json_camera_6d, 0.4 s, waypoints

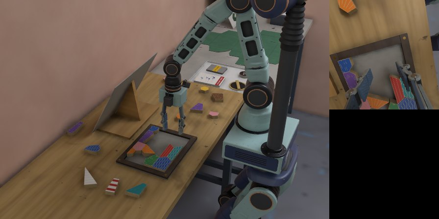R 34 72 1760, 1 84 54, 89 24 -39, 59. Base. Camera 1086, -1 -84 -54
{"arm": {"position": [0.034, 0.072, 1.760], "rotation": [0.458, -0.480, 0.748, 0.889, 0.238, -0.391], "gripper": 0.059}, "base": [0.000, 0.000, 0.000]}

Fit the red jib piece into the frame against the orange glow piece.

{"arm": {"position": [0.065, -0.006, 1.883], "rotation": [0.495, -0.474, 0.728, 0.869, 0.258, -0.423], "gripper": 0.059}, "base": [0.000, 0.000, 0.000]}
